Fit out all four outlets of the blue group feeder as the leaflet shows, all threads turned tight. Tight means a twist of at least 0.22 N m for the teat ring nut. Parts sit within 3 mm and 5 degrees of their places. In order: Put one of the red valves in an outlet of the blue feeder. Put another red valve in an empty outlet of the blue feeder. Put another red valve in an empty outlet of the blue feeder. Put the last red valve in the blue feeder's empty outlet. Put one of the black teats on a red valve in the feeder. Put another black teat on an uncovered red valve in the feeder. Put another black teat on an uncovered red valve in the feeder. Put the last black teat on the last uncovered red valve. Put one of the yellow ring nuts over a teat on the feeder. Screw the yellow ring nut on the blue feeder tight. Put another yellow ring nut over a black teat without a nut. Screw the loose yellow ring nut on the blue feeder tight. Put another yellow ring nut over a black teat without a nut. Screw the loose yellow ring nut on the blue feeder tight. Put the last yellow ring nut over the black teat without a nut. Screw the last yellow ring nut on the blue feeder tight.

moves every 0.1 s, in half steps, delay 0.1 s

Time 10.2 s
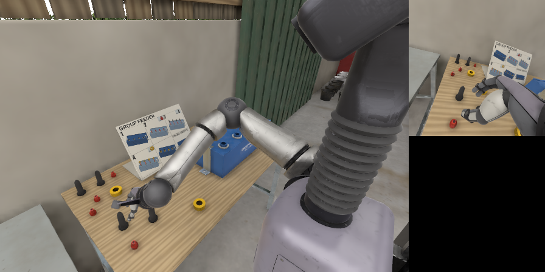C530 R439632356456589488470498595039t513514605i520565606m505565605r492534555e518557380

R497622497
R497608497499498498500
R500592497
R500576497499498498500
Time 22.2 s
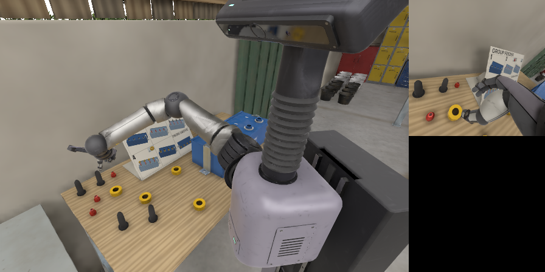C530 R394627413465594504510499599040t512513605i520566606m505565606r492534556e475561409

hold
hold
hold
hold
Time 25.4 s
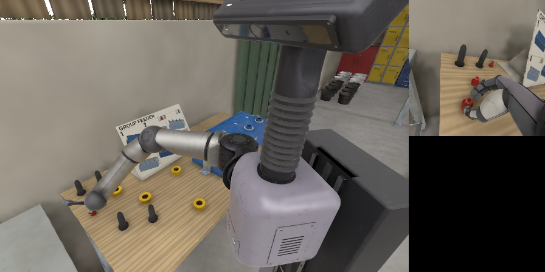C530 R380670393455589497494500600023t513520605i520556606m505556606r492534556e457584389

Rt500505500i500494500m500494500
R502498499t500505500i500493500m500494500
Rt500501500i500493500m500499500
Ri500493500m500499499
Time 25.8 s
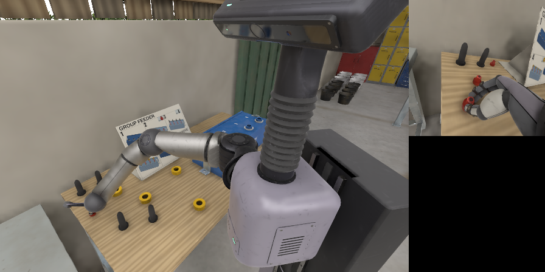C530 R380672393454589497494500600012t513524605i520549606m506550606r492534556e456585388

Rt500507498i499497498m500496498r500500499
Rt501509498r500500498
Rt501508498r500500497
Rt501506499
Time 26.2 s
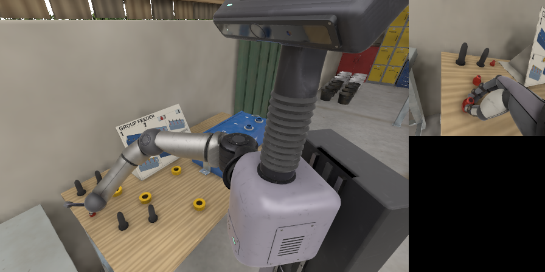C530 R380672393454589497494500600011t512524605i520546606m506549606r492534555e456585388

R502494499r500500498
R502470499i499496499r500501498
R502436499
R504396499502502499500
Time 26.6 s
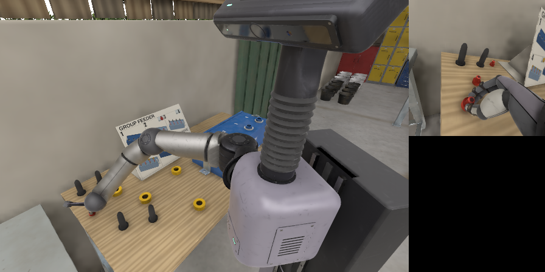C530 R380670393455589497494500600009t513525605i520548606m506547605r492534552e457584389

R510368499500504497500e526426546
R516354500500506494500
R523352499499508493500t501506498
R536360498499510490500t501507498i499495498
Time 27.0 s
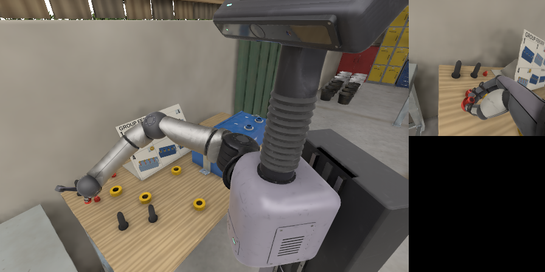C530 R381650394456590498496500600009t513525605i520548606m506546605r492535551e460571396

R546374498501512489500r500500499
R554404498500514487500
R552434500500514487500
R538466499499510490500
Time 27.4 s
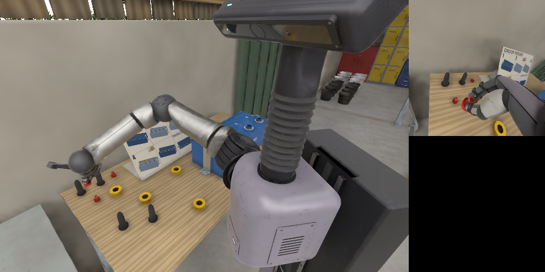C530 R388627394461592501503500600009t513526604i520548606m506546605r492535550e467560402

R519484497500506494500
R506496498
hold
hold
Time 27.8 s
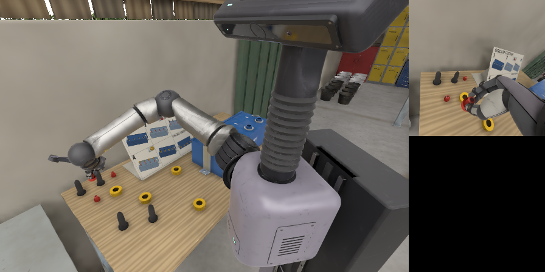C530 R393623394465594502508500600009t513526604i520548606m506546605r492535550e469558403

hold
B498499495
R502498499 B495498485
B491496474
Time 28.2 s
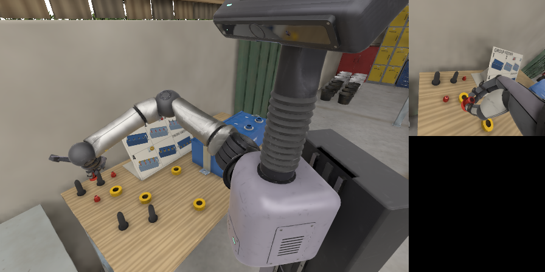C530 R394623395466594503509500600009t513526604i520548606m506546605r492535550e470558404

B488494464
B485493455
B482492446
B479491439
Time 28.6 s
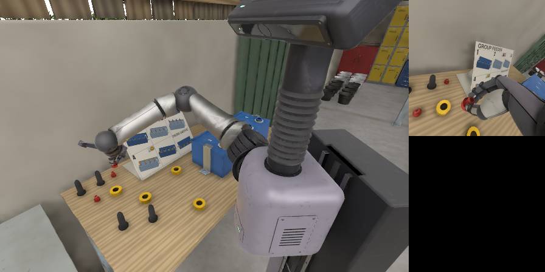C530 R409623417466594507521500598009t513526604i520548606m506546605r492535550e483558414

B477490433
B475489428
B474489424
B473489422
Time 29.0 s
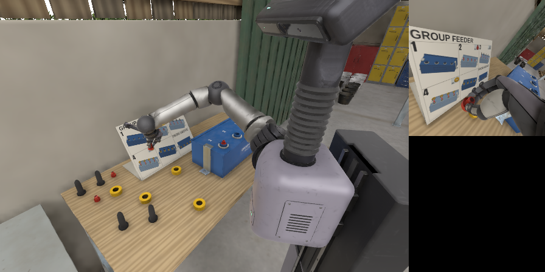C530 R442623448468594514541500591009t513526604i520548606m506546605r492535550e512558430

B473489422
B474489423
B475489426
B476489430
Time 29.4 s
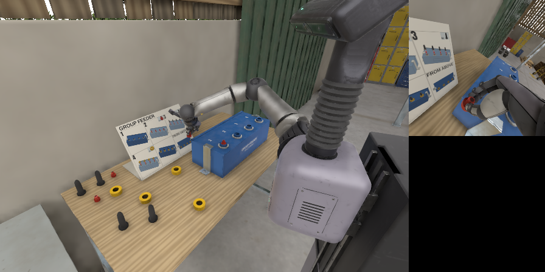C530 R486623475472594521562500579009t513526604i520548606m506546605r492535550e550558440

B478490436
B481491442
B483493450
B486494459
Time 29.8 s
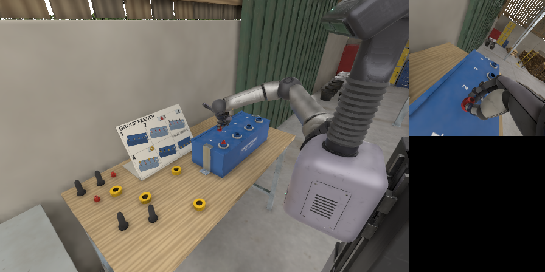C530 R525623488477594526575501566009t513526604i520548606m506546605r492535550e582558442

B489495468
B493496478
B497498489
hold
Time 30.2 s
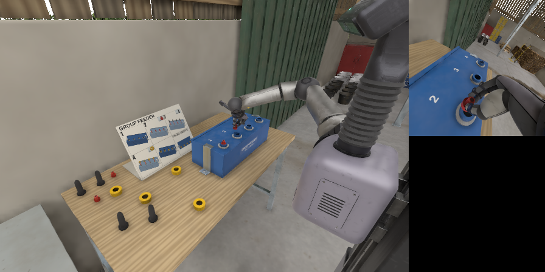C530 R544623492479594528581501559009t513526604i520548606m506546605r492535550e599558440

Rt502506498m499500500
hold
hold
Rt502505499
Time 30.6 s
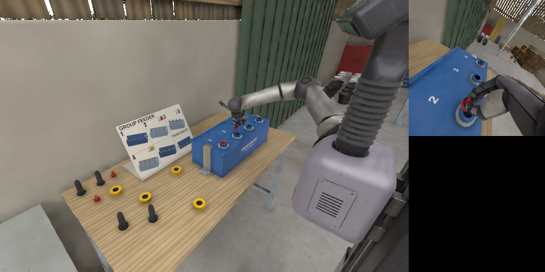C530 R543623492480594528581500559009t513526604i520548606m505547605r492535550e600558440

hold
hold
R509504492499504498500
R516508488497508497500r500500501
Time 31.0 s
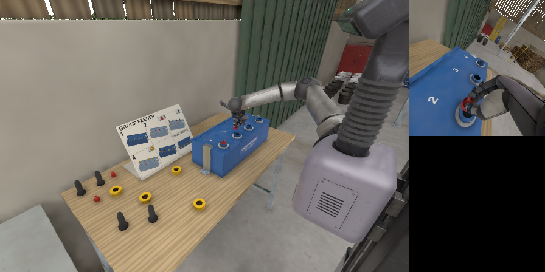C530 R543623492480594528581500559009t513526604i520548606m505546605r492535550e600558440

R518514487497508497500
R511516491497506497500
R505512493
hold
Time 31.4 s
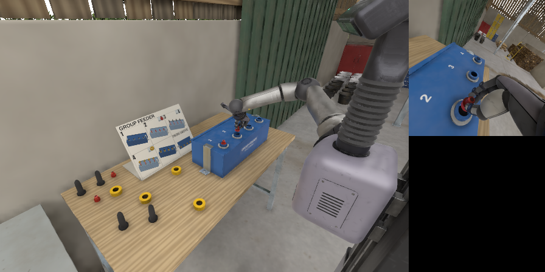C530 R546626490482595527584500555009t513526604i520548606m505546605r492535551e600558441

hold
hold
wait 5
R497498497t500505499m501500500
hold
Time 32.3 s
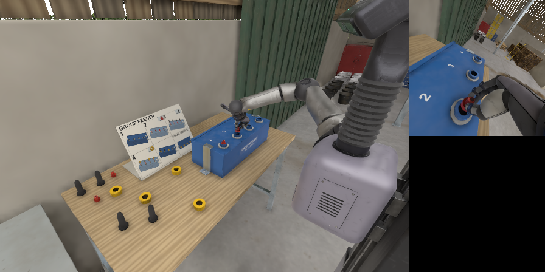C530 R546626490483595527584500555009t513526604i520548606m505546605r492535551e600559441

hold
hold
hold
R499502496500502497500
R498506494499502496500
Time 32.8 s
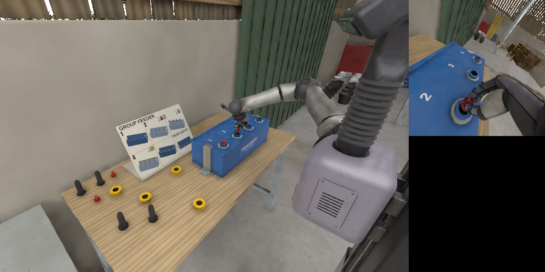C530 R546626490483595527584500555009t512526604i520548606m506547605r492535551e600559441

R498508494500502494500
R499510496
R500510497500500497500
R502512499
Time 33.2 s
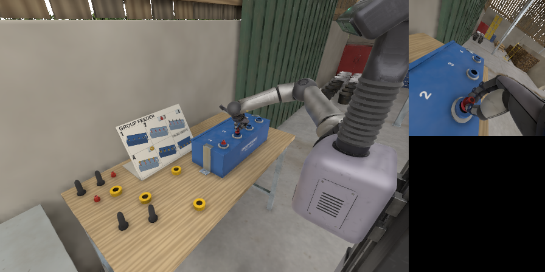C530 R545628490485595527584498554009t512526604i520548606m506547605r492535551e597559441

R499510498
R499510498
R500510497t502505499
R500512497
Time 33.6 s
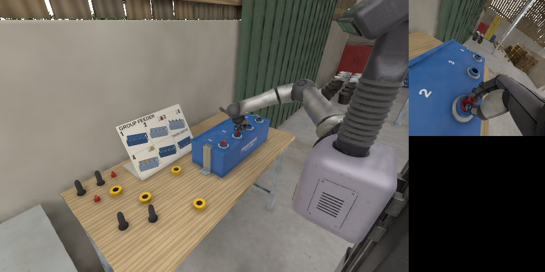C530 R546630490486595527584497554009t512526604i520548606m506547605r492535551e597560441

R500514497
R499512498
hold
hold
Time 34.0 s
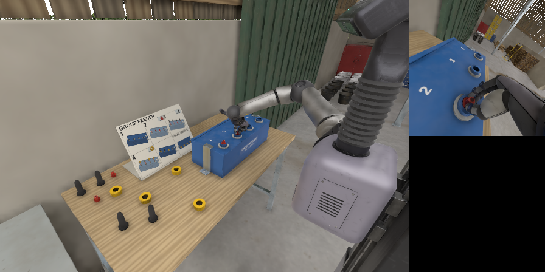C530 R546633490486595527584497554009t513526604i520548606m506547605r492535551e596561441

Rt501504499i499496499
R499498498t500501500i500499500
Rt500499500i500501500m500501500
R500494497t500498500i500502500m500503500
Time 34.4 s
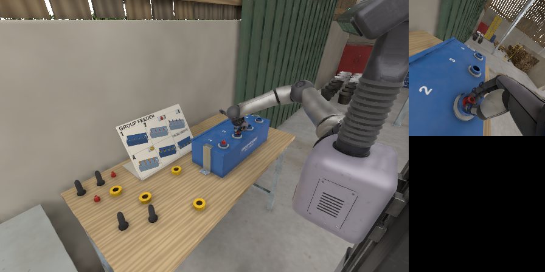C530 R546633490486595527584497554010t513525605i520548606m506547605r492535551e596561441

R500484497t500497500i500503500m500504500
R500472497t500496500i500504500m500505500
R500466503503502503500t500489500i500514500m500514501r500499502
R501468507505504506500i500514500m500515501r500499503
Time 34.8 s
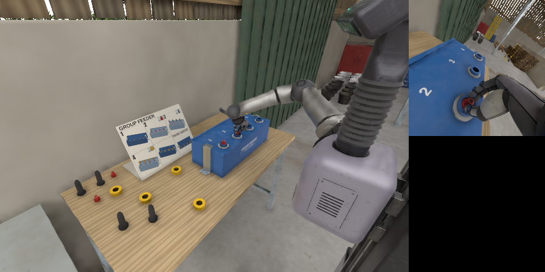C530 R546631490486595527584497554016t513522605i520551606m506551605r492535551e597560441

Rt500494500r500499503
R500490503r500500502
Rr500500502
hold
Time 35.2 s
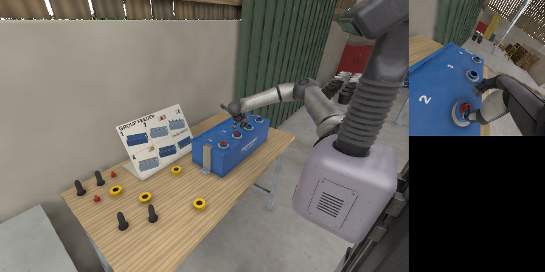C530 R546627491484594529585498553039t512513605i520565606m506565606r492534554e598559441

hold
hold
B502501505
B507502515
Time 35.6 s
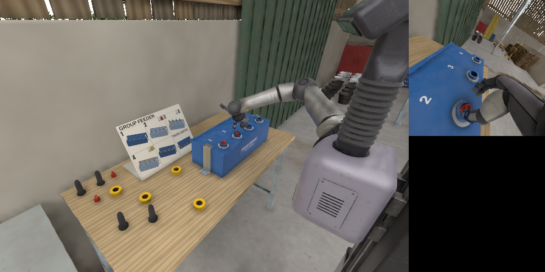C530 R545627491484594529585498553040t512513605i520565606m506566606r492534556e598559441

B512503526
B516505536
B520507545
B523508553
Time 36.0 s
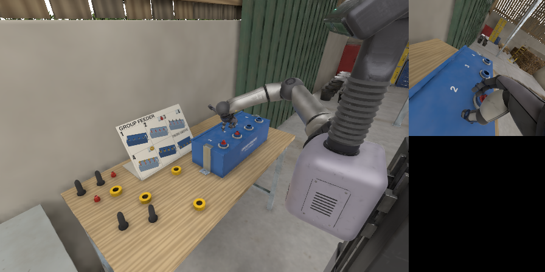C530 R526627489481594527580499560040t512513605i520565606m506566606r492534556e585559443

B526509561
B529510567
B531511572
B533512575
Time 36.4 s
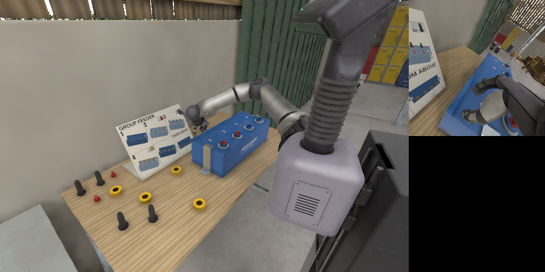C530 R485627479476594523567498574040t512513605i520565606m506566606r492534556e554559445

B533512577
B533512578
B533512577
B532512575
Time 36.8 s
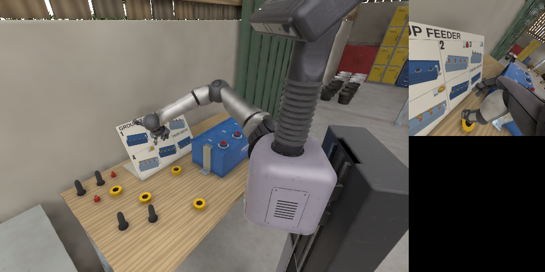C530 R438627455472594517547498588040t512513605i520565606m506566606r492534556e514559439

B531511571
B528510565
B525508559
B522507552
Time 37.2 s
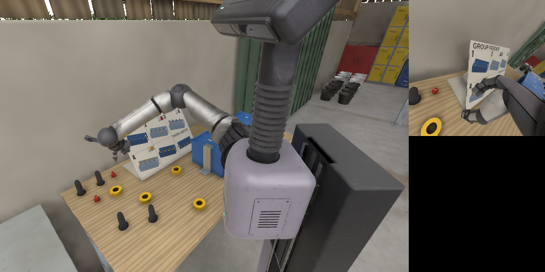C530 R402627425469594511528498596040t512513605i520565606m506566606r492534556e478559425

B519506543
B515505533
B510503523
B505502513
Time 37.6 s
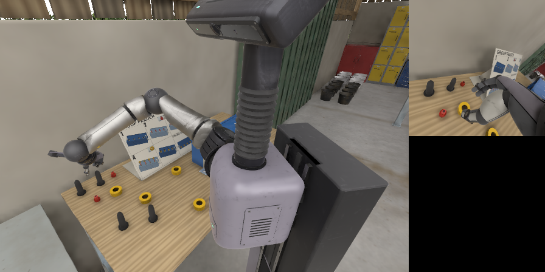C530 R384627405468594507516498599040t512513605i520565606m506566606r492534556e458559413

hold
hold
hold
hold
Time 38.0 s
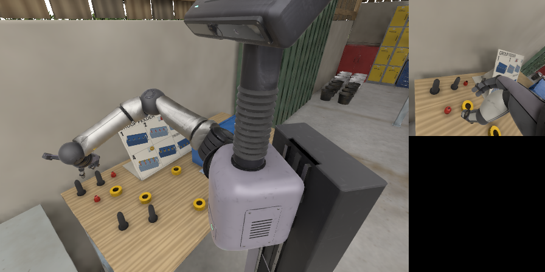C530 R383627403467594506514498599040t512513605i520565606m506566606r492534556e455559410

hold
hold
hold
R496524514501504507500
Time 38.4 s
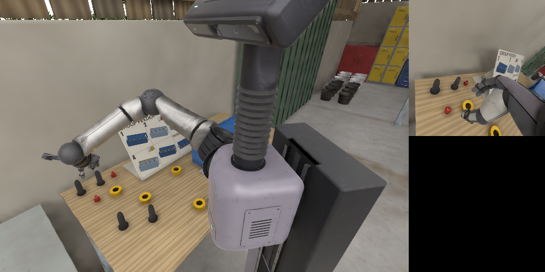C530 R383627403467594506514498599040t512513605i520565606m506566606r492534556e455559410

R487554527500506516500
R485590531500508518500
R487610527500506516500
R493616516502504511500
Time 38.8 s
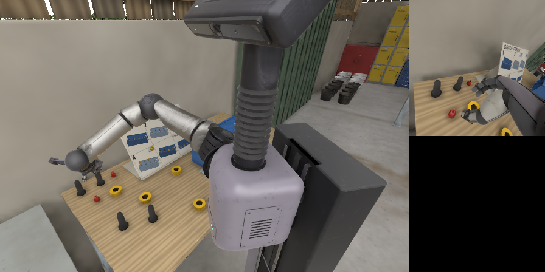C530 R380638407460591508518500598040t512513605i520565606m506566606r492534556e454563410

R495608510501502507500
R497592503500502506500
R498576501
R502560499500500503500
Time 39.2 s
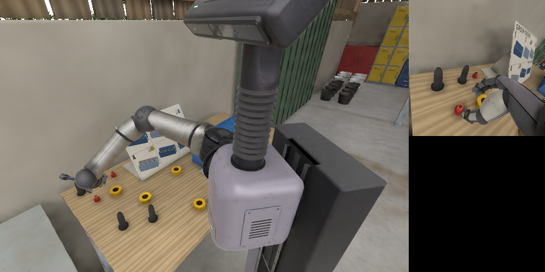C530 R379655409457590509520500598040t512513605i520565606m506566606r492534556e449572406

R502544499
R502524499501500502500
hold
R502500499
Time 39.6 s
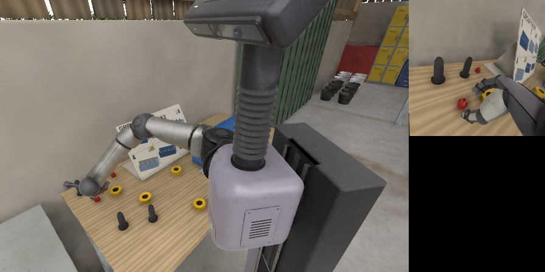C530 R379664409456589509520500598040t512513605i520565606m506566606r492534556e447578403

hold
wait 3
R497510505t500506500i499493500m500494500
R492522512
R488530513t500505500i500493500m500494500
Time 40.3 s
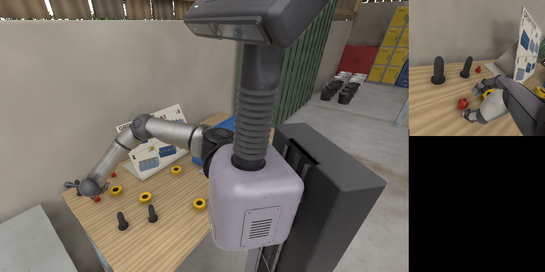C530 R378665410456589509520500598034t513516605i520561606m506562606r492534556e447578403

R487528509t500505500i500493500m500494500
R490524503t500505500i500493500m500494500
R494518500t500505500i500492500m500494500
R499512498t500505499i500492499m500494499
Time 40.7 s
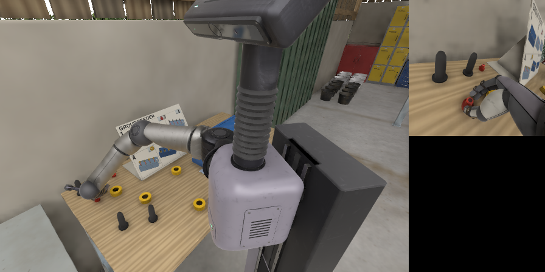C530 R376671411456589509520500598020t513522605i520553606m506555606r492534556e446583400

R500504500t500505499i500492499m500494499
Rt500505500i500493500m500494500
Rt500501500i499498500m499499500
Rt501506498i499498498m499498498r500500498
